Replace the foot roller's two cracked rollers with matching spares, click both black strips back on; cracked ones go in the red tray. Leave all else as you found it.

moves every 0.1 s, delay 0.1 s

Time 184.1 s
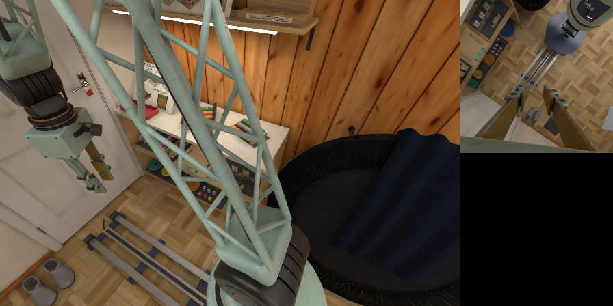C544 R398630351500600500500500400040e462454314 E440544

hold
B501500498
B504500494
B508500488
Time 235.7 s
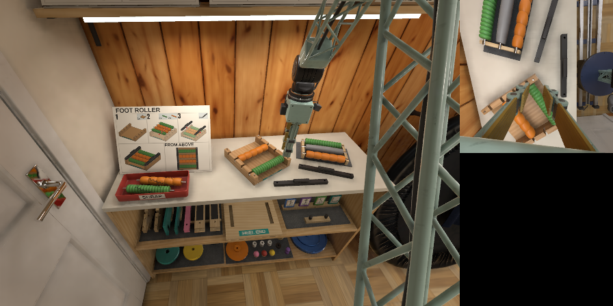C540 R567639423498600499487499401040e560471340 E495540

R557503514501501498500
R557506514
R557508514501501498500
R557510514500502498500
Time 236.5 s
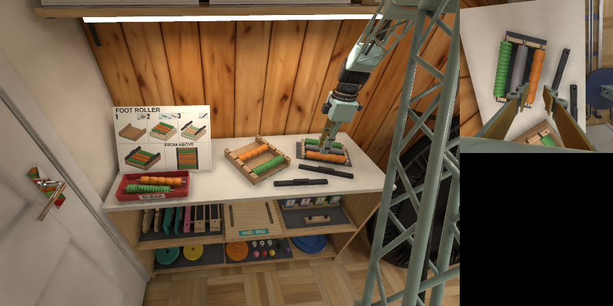C540 R615646433498600499484498401040e588484350 E495540

R517506505
R508503503
R503501501501501498500
hold
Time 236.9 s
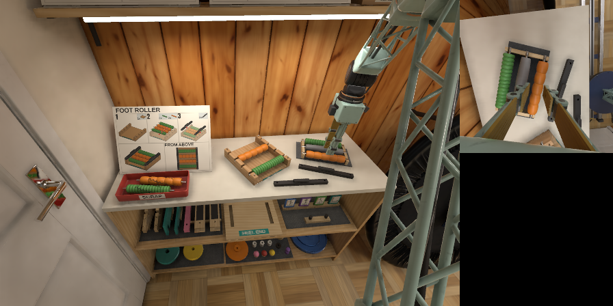C540 R620647435499600499483499401040e590486351 E495540

hold
hold
R499500500500501500500
R498501499500502500500
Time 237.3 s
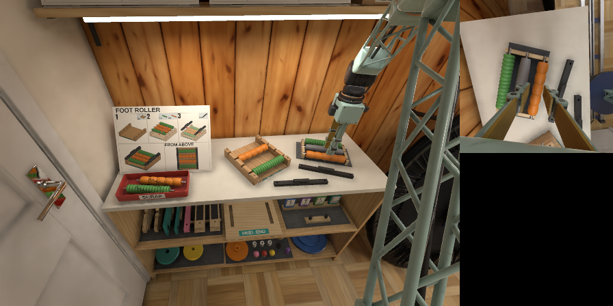C540 R620647435500600500483500402040e590485351 E495540

R496503498500504500500
R494506498500506500500
R496511498
R498515499500502500500
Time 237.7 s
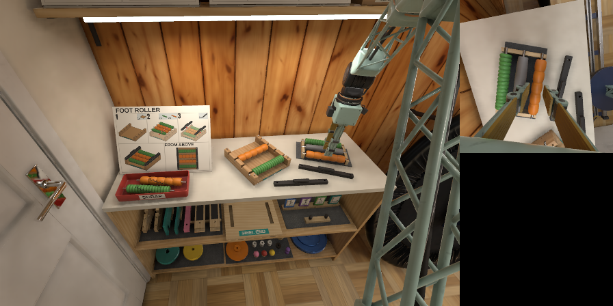C540 R618650434500600500477500403040e589486352 E495540

R499516500
R499514500
R500509500
R500505500
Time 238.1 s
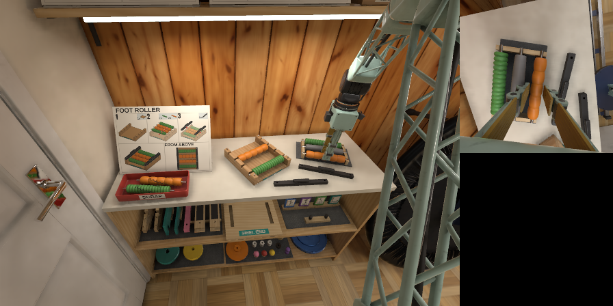C540 R618656434500600499476499403040e590489355 E495540

hold
hold
hold
R500500500500500500460
hold
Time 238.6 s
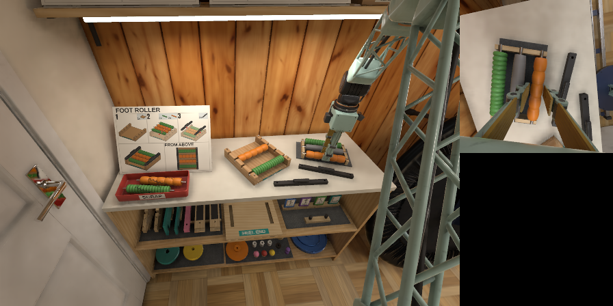C540 R618656434500600500476500403039e590489355 E495540

hold
hold
hold
R500498500
R500494500
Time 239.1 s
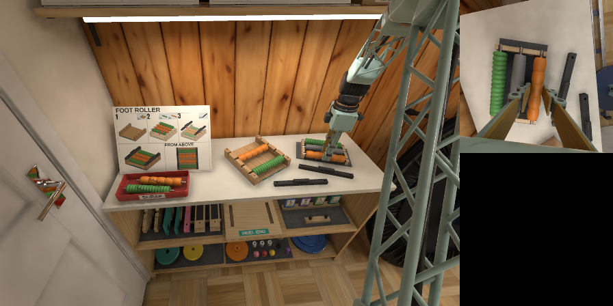C540 R618656434500600500476499403034e590489355 E495540

R500485500
R500476500
R499467499
R496464499500499500500
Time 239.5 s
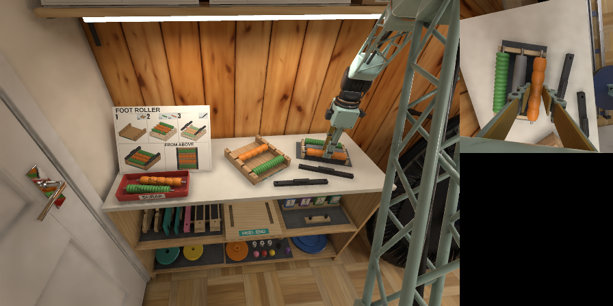C540 R618649434500600500476500403034e589484350 E495540

R488468499500496500500
R479475499499493500500
R466485498499490500500
R456493497499487500500
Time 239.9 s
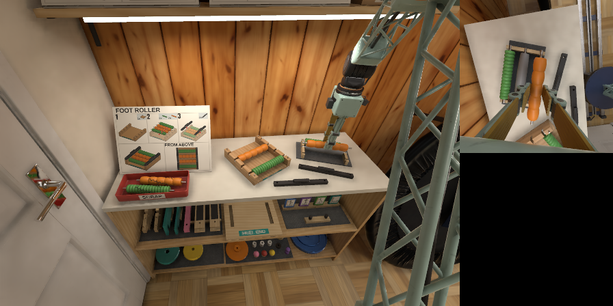C540 R611637433500600500483500401034e582478345 E495540

R448498496500485500500
R446499496500484501500
R444498494499483501500
R444500495499483502500
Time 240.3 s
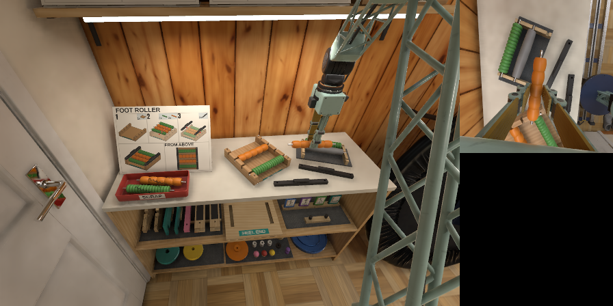C540 R590636432501600500505500400034e570474343 E495540

R444501495499483502500
R444501496500484502500
R444503495500484502500
R445505495500484502500
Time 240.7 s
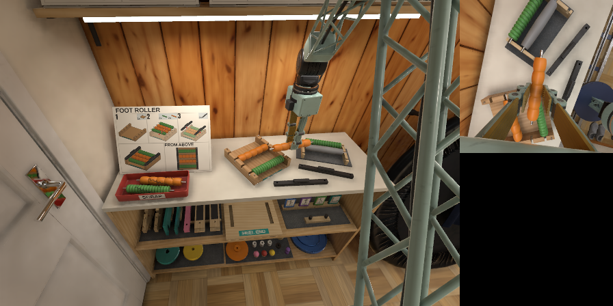C540 R566636430501600500529500404034e558473342 E495540

R447508496499484502500
R450510496499485502500
R460510496499488502500
R471508497500491502500
